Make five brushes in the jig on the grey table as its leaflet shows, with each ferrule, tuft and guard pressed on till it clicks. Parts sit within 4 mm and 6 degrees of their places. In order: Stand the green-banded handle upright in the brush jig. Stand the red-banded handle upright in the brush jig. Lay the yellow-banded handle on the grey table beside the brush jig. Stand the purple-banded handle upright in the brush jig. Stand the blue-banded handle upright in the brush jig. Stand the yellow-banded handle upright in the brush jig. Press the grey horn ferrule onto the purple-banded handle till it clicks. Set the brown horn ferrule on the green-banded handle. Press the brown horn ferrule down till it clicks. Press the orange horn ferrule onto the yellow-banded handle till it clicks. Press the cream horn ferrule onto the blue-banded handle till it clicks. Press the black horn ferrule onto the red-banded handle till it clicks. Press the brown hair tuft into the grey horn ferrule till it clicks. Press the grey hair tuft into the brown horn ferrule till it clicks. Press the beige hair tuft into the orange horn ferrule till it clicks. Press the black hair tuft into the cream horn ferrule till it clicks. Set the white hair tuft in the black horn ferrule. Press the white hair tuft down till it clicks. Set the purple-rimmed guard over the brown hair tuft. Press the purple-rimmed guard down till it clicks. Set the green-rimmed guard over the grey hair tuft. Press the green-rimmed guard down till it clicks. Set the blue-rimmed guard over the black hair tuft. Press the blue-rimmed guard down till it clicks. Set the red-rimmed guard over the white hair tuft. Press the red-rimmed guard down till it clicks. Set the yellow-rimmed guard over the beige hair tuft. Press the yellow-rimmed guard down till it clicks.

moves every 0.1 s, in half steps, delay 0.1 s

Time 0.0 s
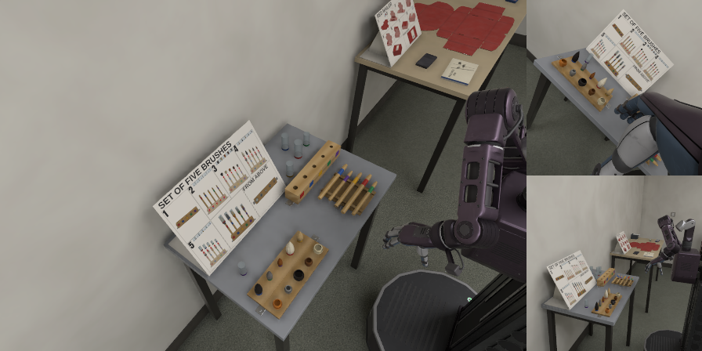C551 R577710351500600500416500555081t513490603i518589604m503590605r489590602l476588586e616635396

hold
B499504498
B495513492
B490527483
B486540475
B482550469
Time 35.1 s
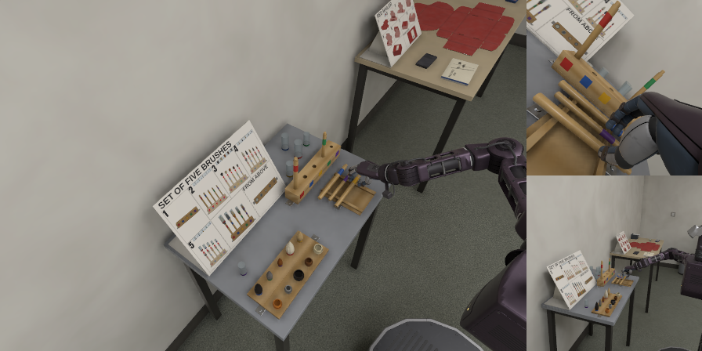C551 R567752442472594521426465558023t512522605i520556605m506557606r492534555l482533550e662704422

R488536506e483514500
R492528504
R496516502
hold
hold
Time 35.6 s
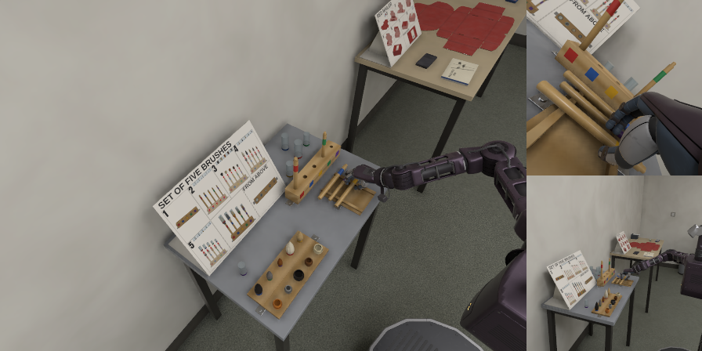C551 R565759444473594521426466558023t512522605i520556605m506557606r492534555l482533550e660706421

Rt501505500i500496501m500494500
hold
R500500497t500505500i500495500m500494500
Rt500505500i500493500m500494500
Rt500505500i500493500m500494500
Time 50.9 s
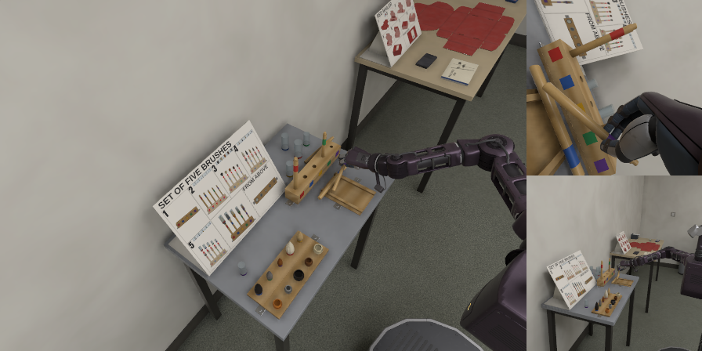C551 R559741456474579556413456522007t513530604i520549605m506549606r492534548l482535544e655700422

R495470524537484490500r500501499l500501499
R494470525537484490500
R494470525538484493500
R494472528538484493500
R494474528537484490500
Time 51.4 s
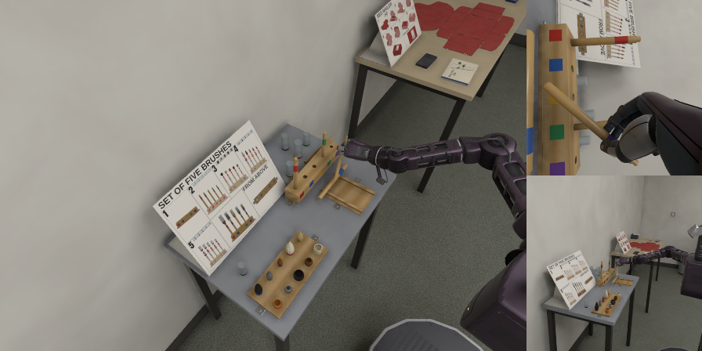C551 R557733464469557577409460493007t513530604i520549605m506549606r492535547l482536543e656699422

R491474528537484490500
R490476530536482492500
R492478531538482493500
R493478532539484491500
R491478533539484491500
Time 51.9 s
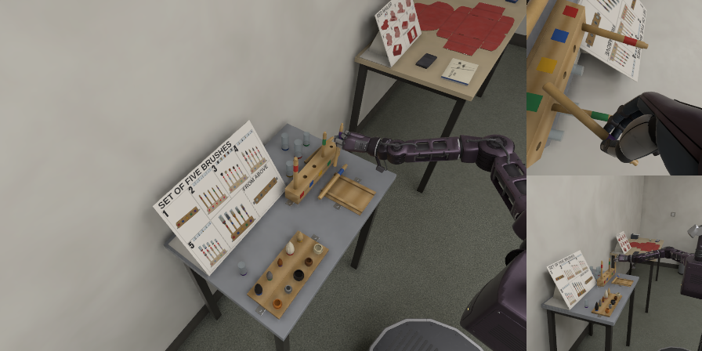C551 R555726472461533586409473469007t513530604i520549605m506549606r492535547l482536543e655702422

R488480533538484493500
R488484533536484492500
R489490534536484492500
R492498531530486493500
R498510523524492495500
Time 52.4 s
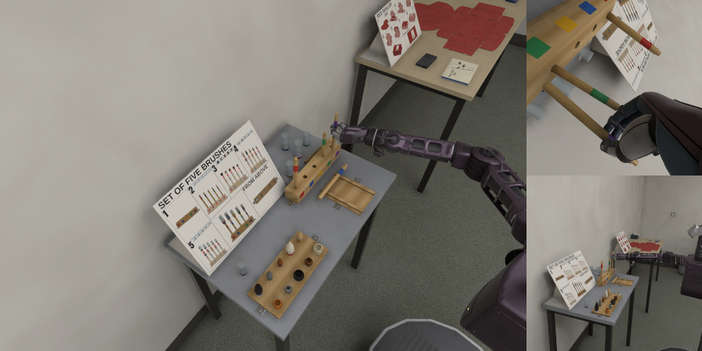C551 R552722481450509586413493450007t513530604i520549605m506549606r492535547l482536543e649717419

R499510512517494498500
R500506503
hold
hold
hold
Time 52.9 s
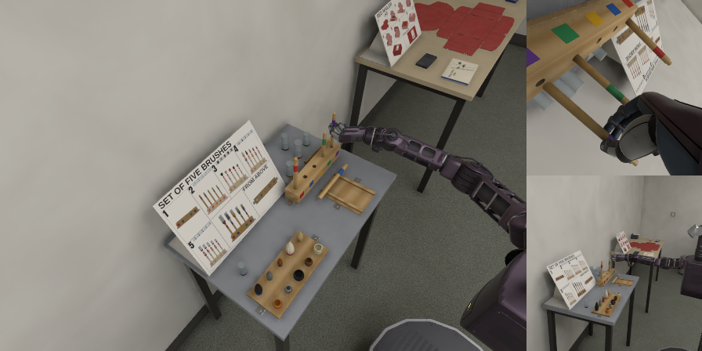C551 R552724484447502585415499447007t513530604i520549605m506549606r492535547l482536543e646722417

hold
hold
R498496496
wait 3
R500502497504500498500
R500508497506500495500
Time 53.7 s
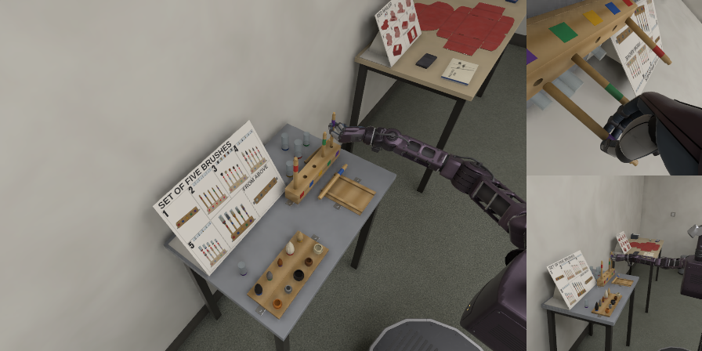C551 R551724484447501585415500447007t513530604i520549605m506549606r492535547l482536543e645722417

R500512497
R501514498
hold
hold
hold
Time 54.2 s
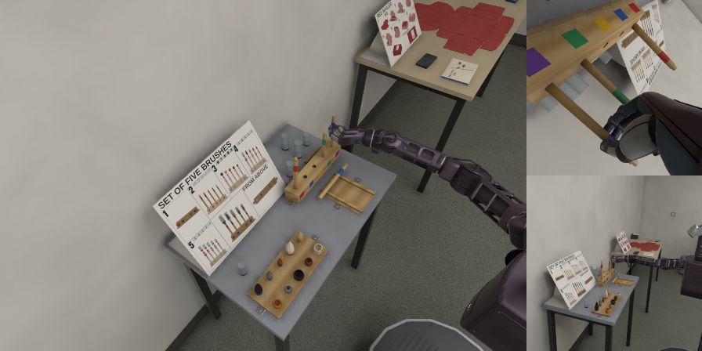C551 R551727484447501585415503447007t513530604i520549605m506549606r492535547l482536543e645724417

R501512496
R501526496
R500540497501500498500
R500538497
R500532497
R500524497t501511496i499495498m499494497r500501500
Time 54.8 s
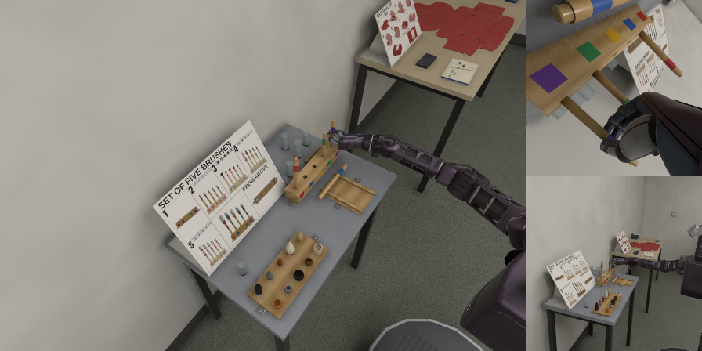C551 R551733484447501585415503447007t513530604i520549605m506549606r492535547l482536543e643728415

R500514497t500504499i500498500m500498499
R500506497t500499500i500501500m500501500r500499500
Rt500497500i500504500m500504500r500499500
R501498498t500496500i500506500m500505500
R504490491t500493500i500508500m500508500r500499503l500498502
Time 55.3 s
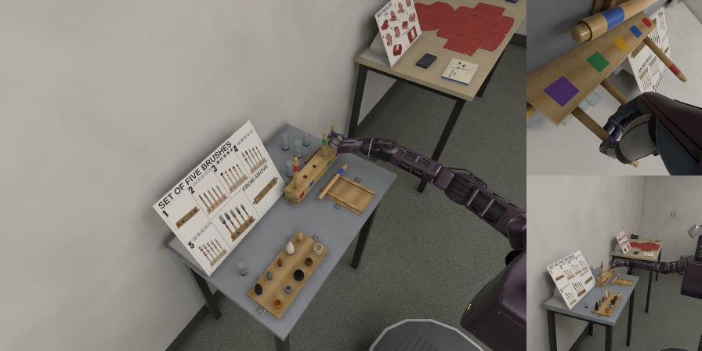C551 R551737484447501585415503447012t513527605i520551605m505551606r492535547l482536543e642731413

R509480484t500495500i500505500m500506500l500499502
R509458482502500501500m500503500r500499506l500499504
R507436488l500499502
R502416491l501498503
R502404494r499500503l501499503
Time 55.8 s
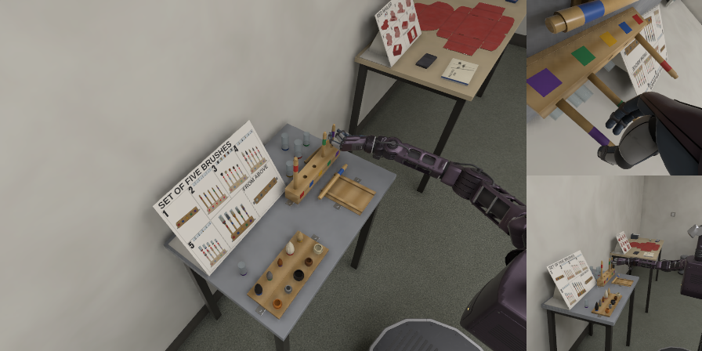C551 R553728482447500585415503447023t513522605i520557605m505557606r492534553l482534546e650722418

R502398494l500500501
R502396497l500500502
R501396498r500500501
R500400497
R501408496e503430502
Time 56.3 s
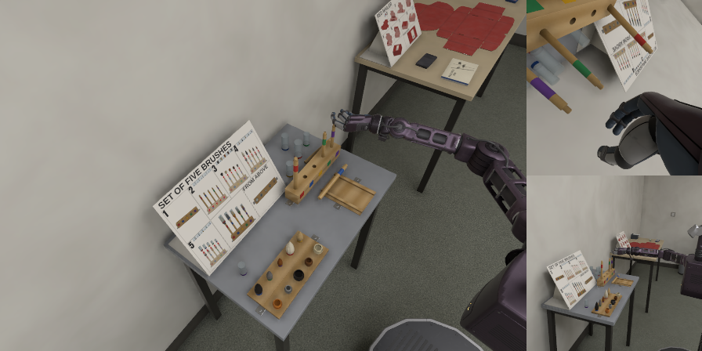C551 R553703481447500585415503447023t513521605i520557605m505557606r491533555l482533549e653699422

R501420496e501446498
R501444498
R500462497
R500474497
R500478497
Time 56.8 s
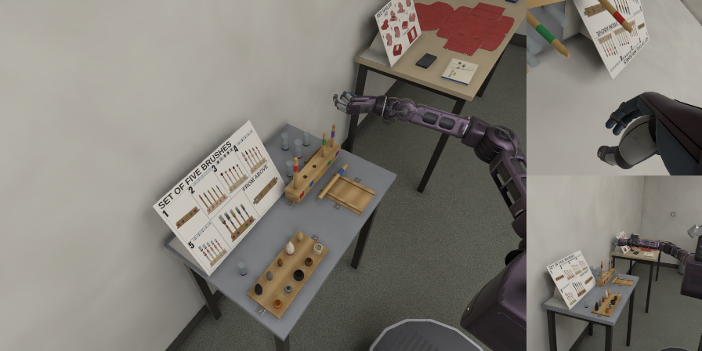C551 R554688481447500585415503447023t513521605i520557605m505557606r492533556l482533550e653690422

R500484497
hold
R499498494
hold
hold
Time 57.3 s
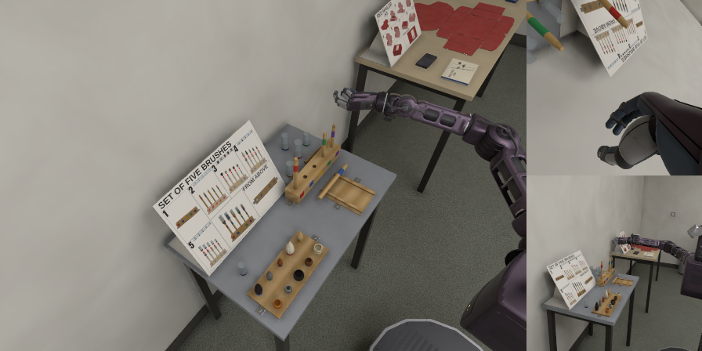C551 R553686481447500585415503447023t513521605i520557605m505557606r492533556l482533550e652689422

hold
hold
hold
R500500497
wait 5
Re502500501
R501500496
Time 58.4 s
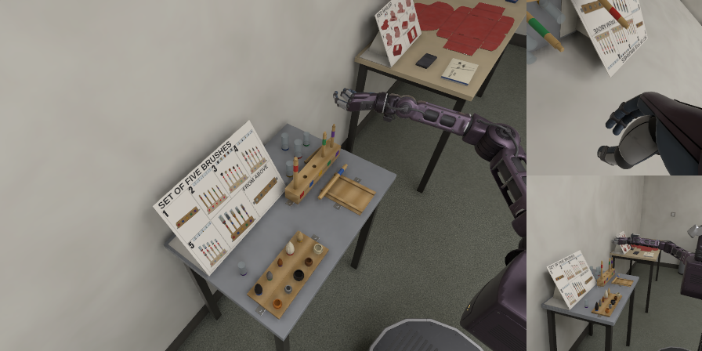C551 R553686481447500585415503447023t513521605i520557605m505557606r492533556l482533550e652689422

Re503496502
Re504494501
Re504492501
Re502494501
Re502492501
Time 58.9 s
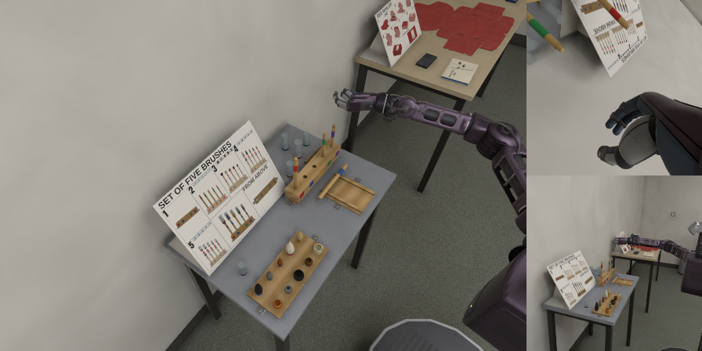C551 R553686481447500585415503447023t513521605i520557605m505557606r492533556l482533550e653687422

Re502494501
Re500494500
Re498496499
Re500496497
Re500496497
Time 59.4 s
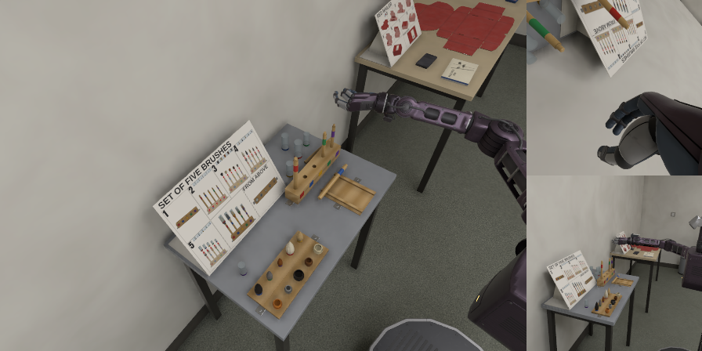C551 R554686481447500585415503447023t513521605i520557605m505557606r492533556l482533550e653686422

Re498498496
Re496498495
Re496498492
Re494498491
Re493500490
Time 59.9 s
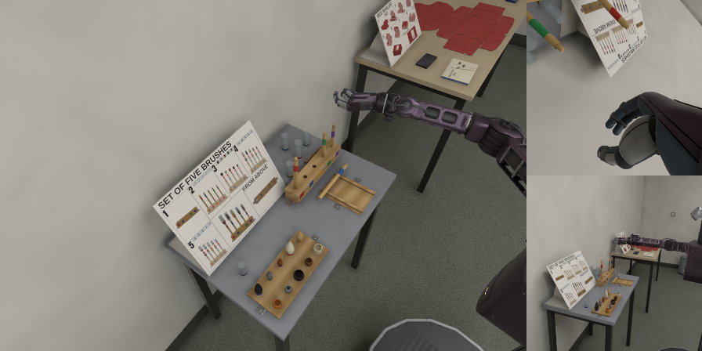C551 R554686481447500585415503447023t513521605i520557605m505557606r492533556l482533550e652684421

Re491498488
Re492498487
Re491498486
Re489498484
Re489496484
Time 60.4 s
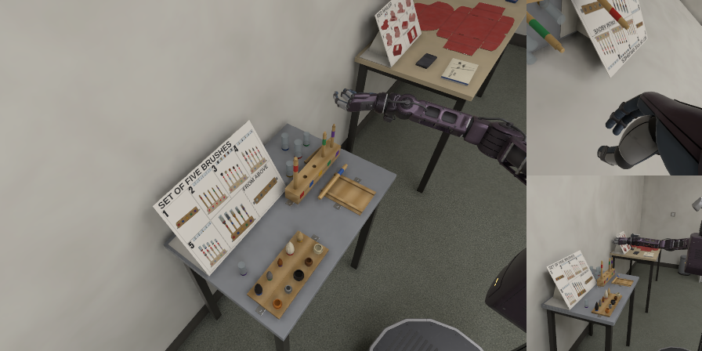C551 R553686481447500585415503447023t513521605i520557605m505557606r492533556l482533550e650683417

Re490494487
R500496497e490494487
Re491494488
Re493496490
Re495496494
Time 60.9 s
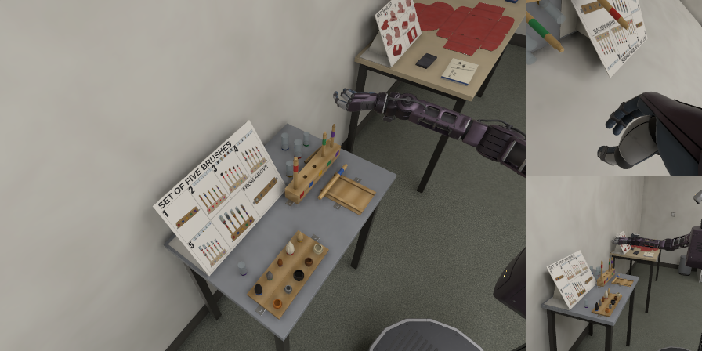C551 R553686481447500585415503447023t513521605i520557605m505557606r492533556l482533550e648682415

Re496496495
hold
hold
hold
hold
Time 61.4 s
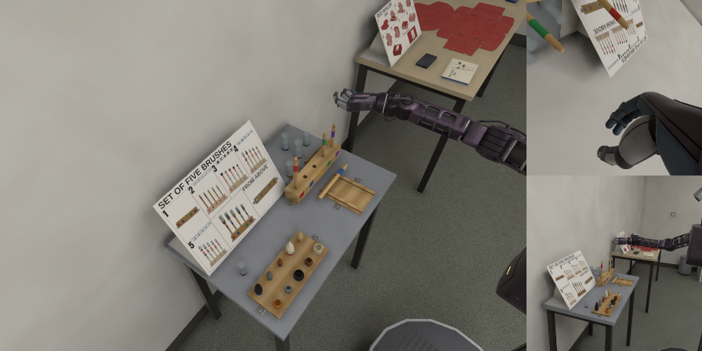C551 R553686481447500585415503447023t513521605i520557605m505557606r492533556l482533550e647682414

hold
R501496496
R504496495 B501500501
R509496494 B503499502
R515498494500502500500 B505499503
R518500493 B506499504
R520500493500502500500 B507500506
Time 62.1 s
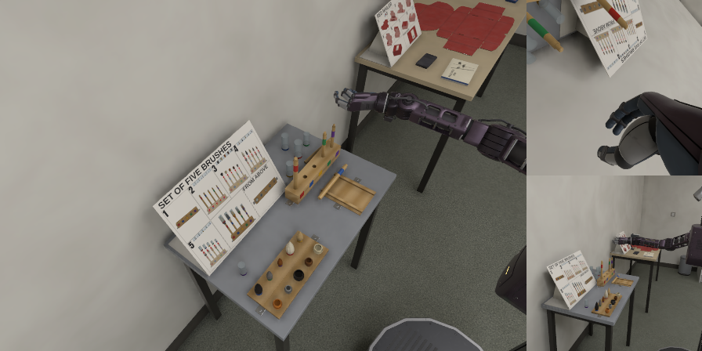C551 R554686481447500585415503447023t513521605i520557605m505557606r492533556l482533550e648681415

R524498491500502500500 B508499507
R530496490 B510499507
R534498488500504500500 B511499508
R538498489 B512499509
R537498487500504500500 B512499510
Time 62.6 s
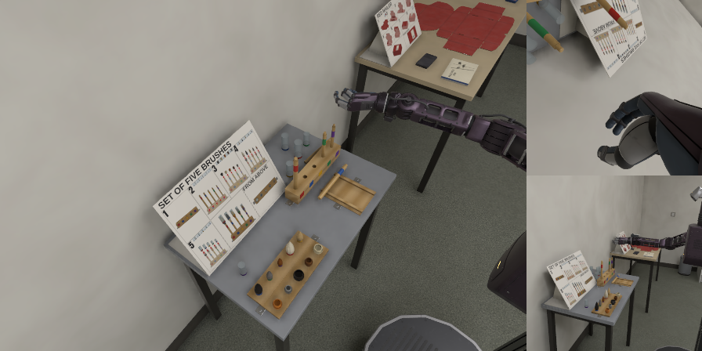C551 R554686481447500585415503447023t513521605i520557605m505557606r492533556l482533550e652680421

R542496487500504500500 B514499510
R545500486500504500500 B515499510
R548498486500504500500 B516498511
R549498484500506500500 B516498512
R550498483 B516498513
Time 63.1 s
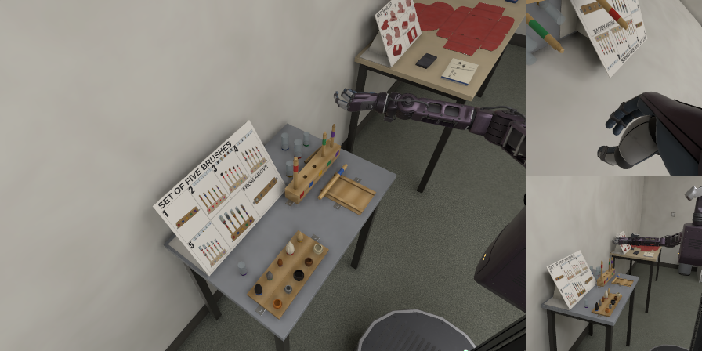C551 R554686481447500585415503447023t513521605i520557605m505557606r492533556l482533550e656677427

R552498484500504500500 B517498513
R553498482500506500500 B517498513
R555498483500506500500 B518499513
R555498483500506500500 B518499513
R552498484 B518498513
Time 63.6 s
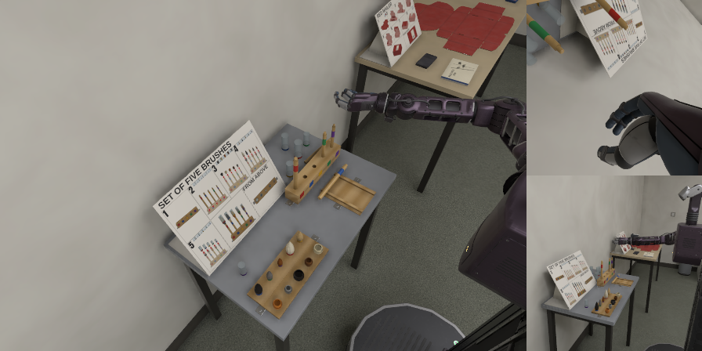C551 R554686481447501585415503447023t513521605i520557605m505557606r492533556l482533550e658674433

R552498484502506501500 B517498513
R554498485503506500500 B517498513
R552498484500506500500 B517499513
R548498483500504500500e545472486 B517499513
R546498485500504500500e541468488 B516499512
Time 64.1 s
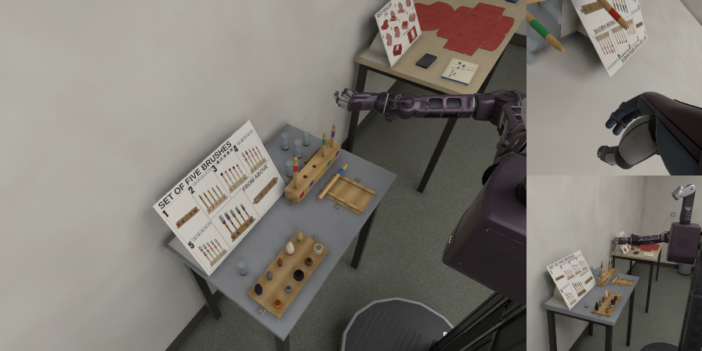C551 R554686481447501585415503447023t513521605i520557605m505557606r492533556l482533550e659670437

R545498486501506498500 B515498511
R544500488500506500500 B514498511
R541498488 B514498510
R537498487500504500500 B513499509
R534498488 B511499508
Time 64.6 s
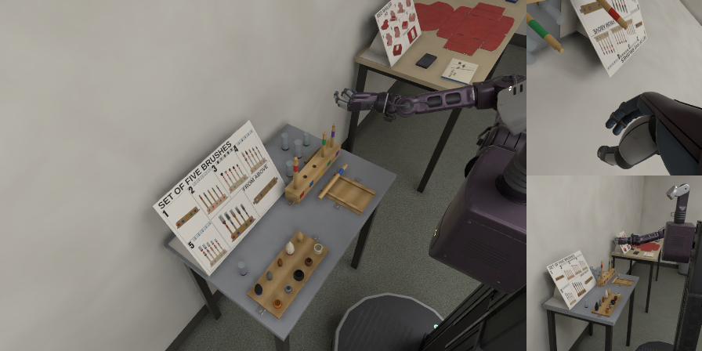C551 R554686481447500585415503447023t513521605i520557605m505557606r492533556l482533550e657658443

R528498489500504500500 B510499508
R526498489 B509499507
R523500492 B508499506
R519500494502502501500 B506499505
R515498494 B505500504
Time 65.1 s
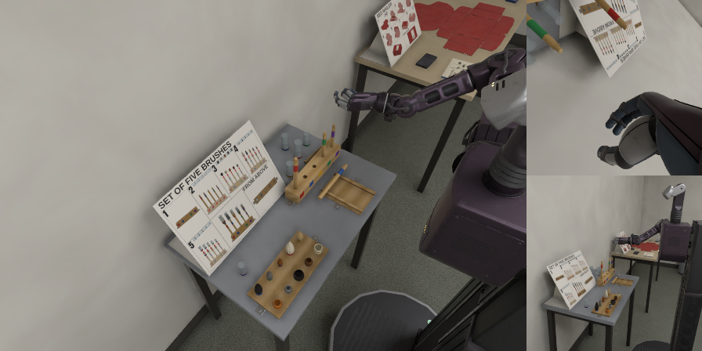C551 R553686481446501584416503446023t513521605i520557605m505557606r492533556l482533550e650644448

R511498496501502498500 B504500503
R505498496
hold
R501500498
hold
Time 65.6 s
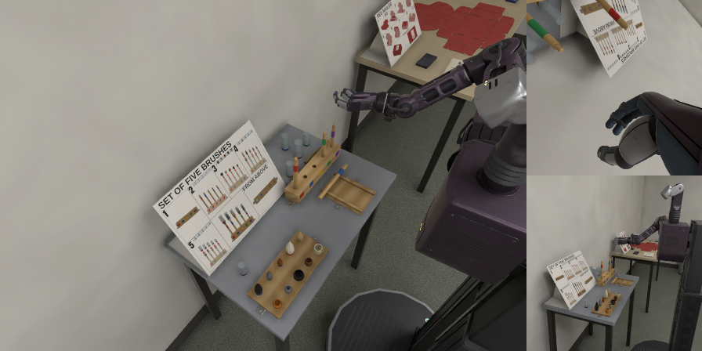C551 R553686481447500585415504447023t513521605i520557605m505557606r492533556l482533550e648641449

hold
hold
R498508493494502501500
R500516487488506503500
R500528480478510506500
R498536476472512507500
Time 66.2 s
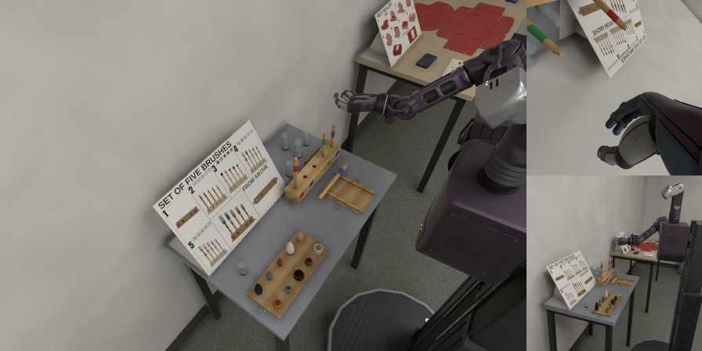C551 R554688480449504586414499449023t513521605i520557605m505557606r492533556l482533550e649645449

R497544473467516508500
R499546472464516508500
R499548472464516508500
R497548470464516508500
R499548472463516510500
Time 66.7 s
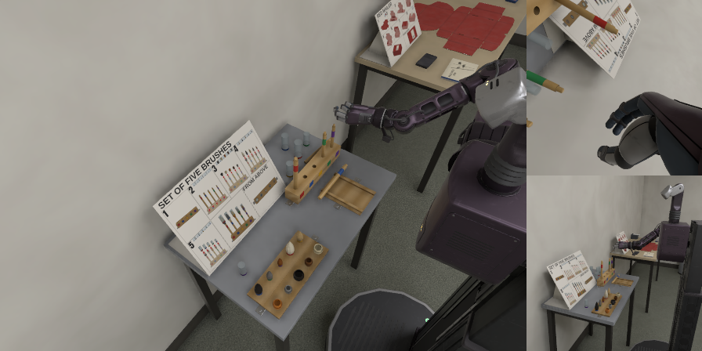C551 R554700473459527587409480464023t513521605i520557605m505557606r492533556l482533550e651659446

R499546472463516510500
R499548472464516508500
R499548472464516508500
R500550473464518508500
R499548474463518510500
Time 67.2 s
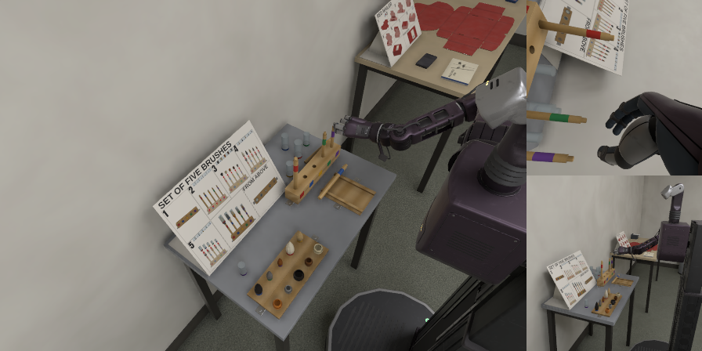C551 R554713467468551580408464486023t513521605i520557605m505557606r492533556l482533550e651672442

R499548474463516510500
R498548476464516508500
R498550476464516508500
R498550476464516508500
R499550477463516510500
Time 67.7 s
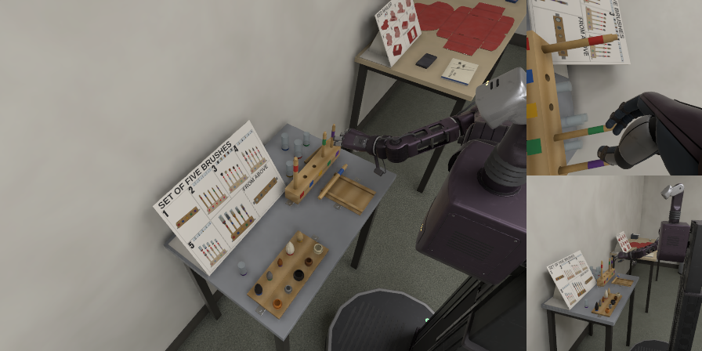C551 R555727460474572564411457512023t513521605i520557605m505557606r492533556l482533550e650683437

R499550477463516510500
R499550477464516508500
R498552479464516508500e493528482
R497552480464516508500e492526484
R498552483464516508500e492526484
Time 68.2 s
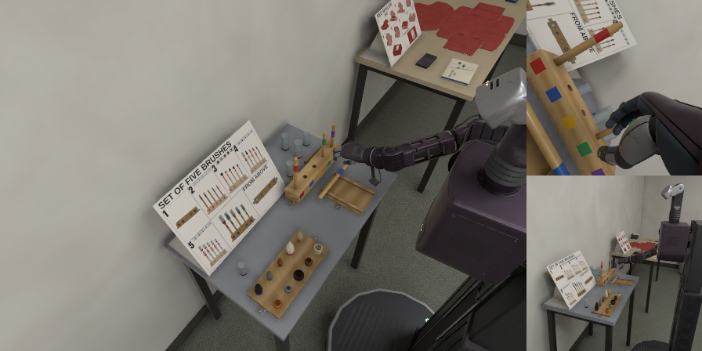C551 R555740454475587542418458538023t513521605i520557605m505557606r492533556l482533550e649691432

R495548486467516508500e493524482
R496540492472512507500
R495530496479510505500
R497520498488506503500
R497510500493504502500
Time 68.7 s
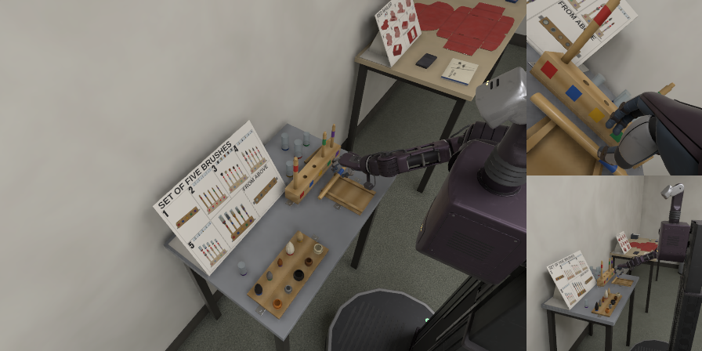C551 R554751451474594523425465557023t513521605i520557605m505557606r492533556l482533550e647696429

R498504499
hold
hold
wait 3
R497500500
hold
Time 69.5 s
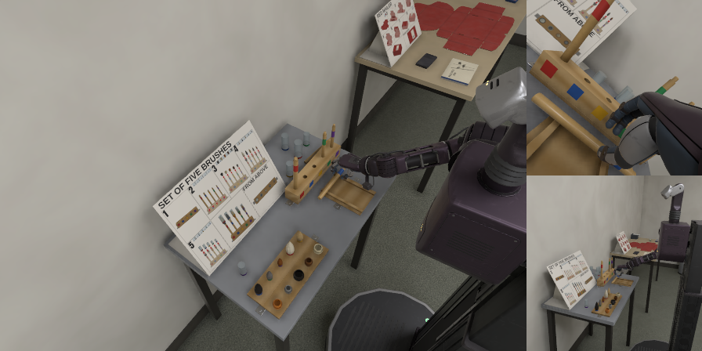C551 R554752451473594521426466558023t513521605i520557605m505557606r492533556l482533550e647696428

hold
hold
R496516502
R494534505500498500500
R491538506
R492528504
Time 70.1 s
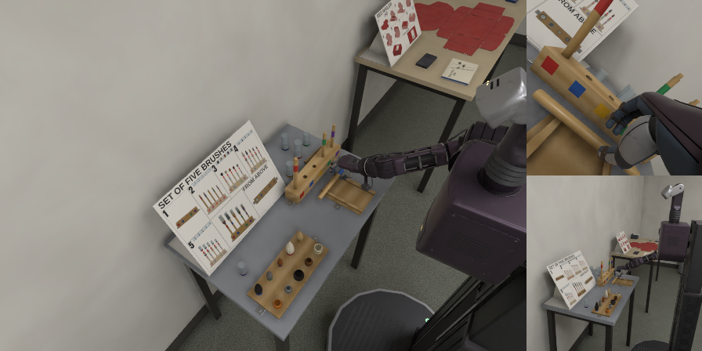C551 R553755452473594521426466558023t513521605i520557605m505557606r492533556l482533550e646698427

R494514501
hold
R498500499
Rt500506500i500496500m500494500
hold
R500500500i500496500m500494500
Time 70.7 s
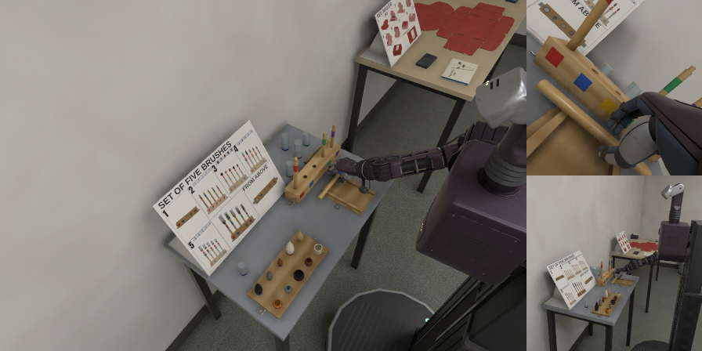C551 R552759453473594521426466557019t513524605i520556605m505555606r492533556l482533550e644701426

Rt500505500i500495500m500494500
Rt500501499m500499499
R498500499i500495500
Rt500504499i499499500m500497499
Rt500510498i499498499m500494499r500500499
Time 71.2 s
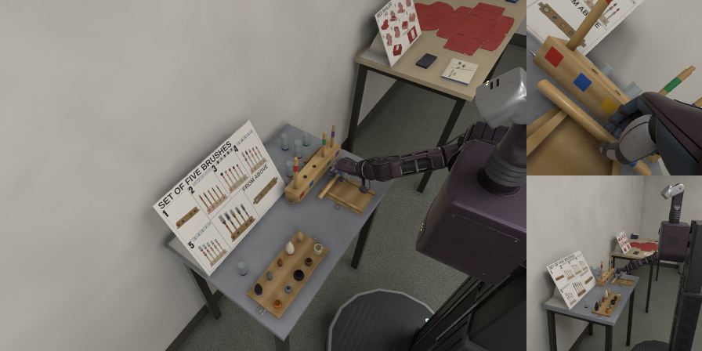C551 R552759453473594521426466557013t513526604i521550606m505551605r492533556l482533550e644701426

Rt501516496i499495498m499492498r500500497l501500498
Rt501516494i499493497m499491496
Rt501515495
R498488499r500500498l501500498
R498476499504498498500m500491496r500500498
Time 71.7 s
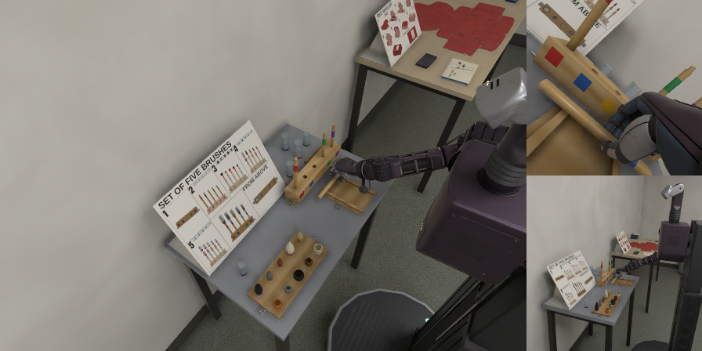C551 R552759453473594521426466557010t513528604i520550605m505550606r492533553l483533548e644700426

R497466498512494497500r500500498l500500498
R496466495524490495500
R495464494532486494500i499494498r500500498l500500498
R492462491536484492500e501492508
R489462492537484490500e497492510
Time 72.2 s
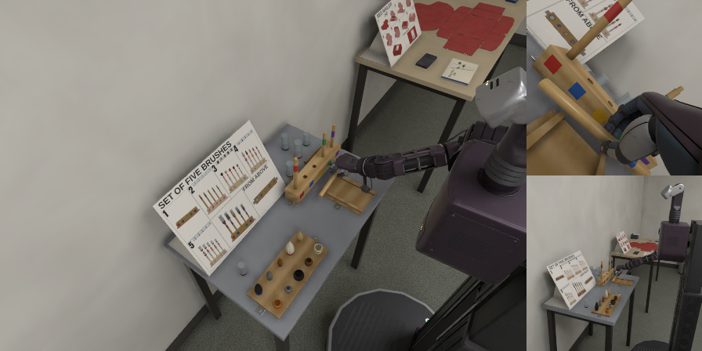C551 R551751453474591532421461548010t513528604i520550605m506550606r492533551l482533545e645698427

R486462492539484491500r500501498l500501499e496494509
R483464492536484492500e494498505
R482464491536484492500e494500505
R479466492537484490500e491502506
R477466491539484491500e490500507
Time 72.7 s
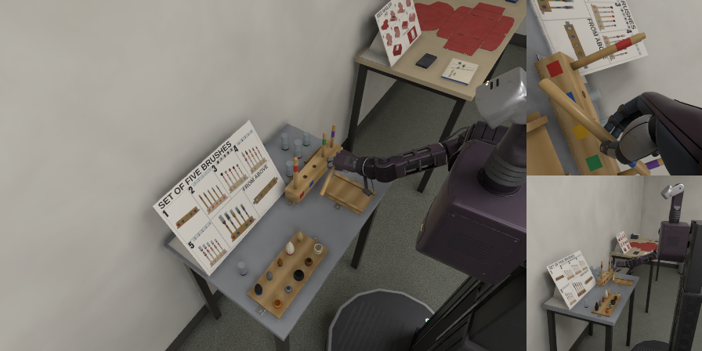C551 R548742452475579556413456522010t513528604i520550605m506550606r492534548l482534544e644697429

R477470491536482492500e488500506
R477470491536482492500e488500506
R474470491536484492500e486502505
R473470493539484491500e484502508
R473474493539484491500
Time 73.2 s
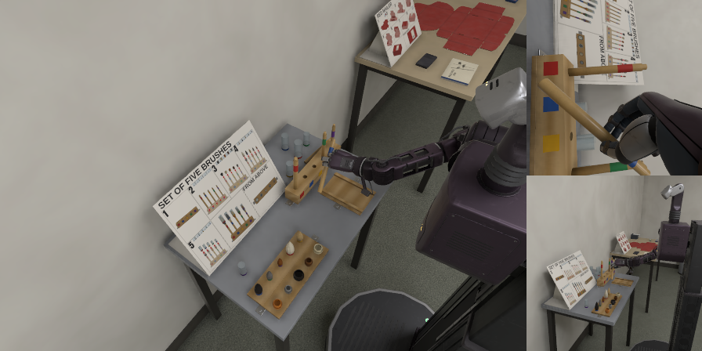C551 R542732451470557576408461493010t513528604i520550605m506550606r492534548l482534544e640698431

R472476494536484492500
R470476493536484492500
R469476495536482492500
R468476493537482490500t502515495m499490495r500501499l500501499
R469478495537484490500
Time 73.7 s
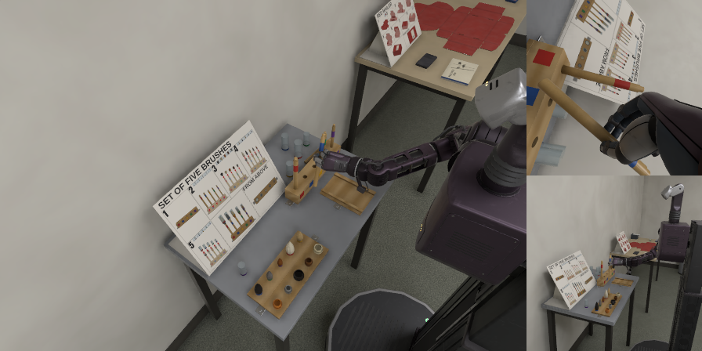C551 R534725450461533586409474469010t513528604i520550605m506550606r492534548l482534544e636698433

R466480495537484490500
R465486497536484492500
R465494497533484492500
R471500496529486494500t500515495m499491496r499501499
R480508497524488495500
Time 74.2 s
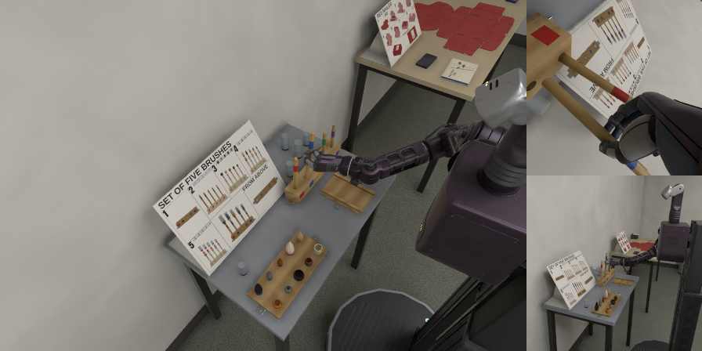C551 R526721449451509587413493451010t514528605i520550605m505549605r492535547l482535543e630699434

R490514497518492496500
hold
hold
hold
R501502498502500494500
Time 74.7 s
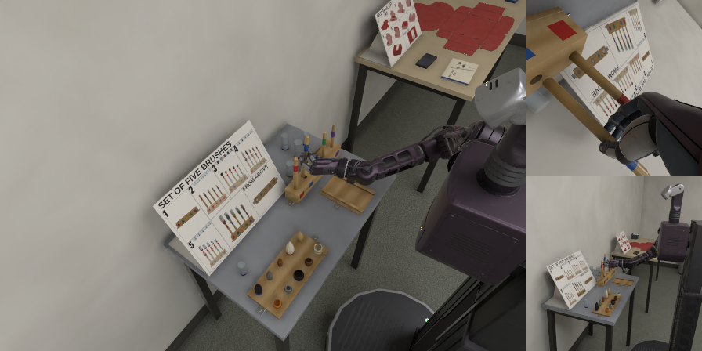C551 R524723449447501585415500447010t513528605i520550605m505549605r491536547l482535543e629700434

R500504497504500491500
R500502497507500488500
R500502497506500489500
R500502497503500492500
hold
